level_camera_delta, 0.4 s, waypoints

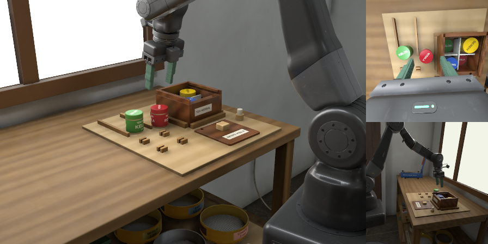R -69 335 1176, -16 97 17, 69 -2 73, 66. Base. Camera 474, 0 36 93, 100 1 0

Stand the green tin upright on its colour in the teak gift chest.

R448516463492431480500 B500500500
